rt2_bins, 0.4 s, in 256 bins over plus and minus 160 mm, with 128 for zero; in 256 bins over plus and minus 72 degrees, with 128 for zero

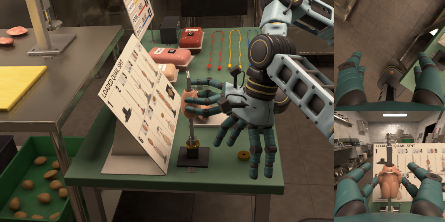R 537 56 210, 100 1 2, 1 -100 0, 76, tips 19 -46 131, 19 46 131, -19 33 132, -19 -31 132. L 408 301 212, 24 24 -94, 57 -82 -7, 112, tips 19 66 131, 19 -66 131, -19 -66 131, -19 66 131. Base. Camera 419 941 729, 18 -83 -53, -98 -16 -9

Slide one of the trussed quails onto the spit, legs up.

0 128 128 91 128 128 128 81 128 128 128 128 128 128 128 128 128 128 128 128 128 128 128 128 128 128 0 128 128 128 128 128 128 128 128 128 128 128 128 128 128 128
